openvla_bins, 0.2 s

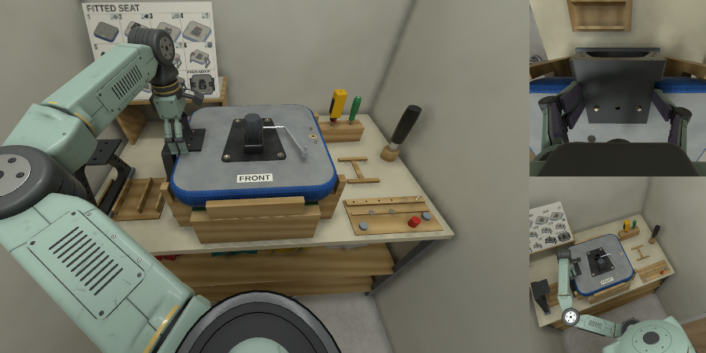R -242 -112 645, 0 68 73, -5 -73 68, 104. Base. Head -4 47. Camera 1328, 0 -68 -73

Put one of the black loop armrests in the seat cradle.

128 128 128 128 128 128 254 128 128 128 128 128
